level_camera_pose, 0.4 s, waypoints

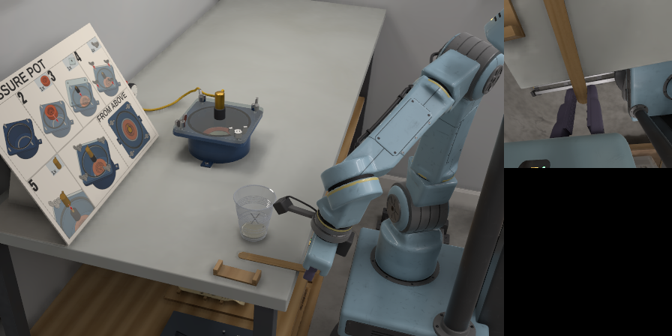R 130 728 798, -24 97 6, 29 1 96, 17. Camera 732, 2 55 84, 100 -3 0
R532682449476597506529501596017

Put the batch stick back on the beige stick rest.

R532681449476597507529500596000
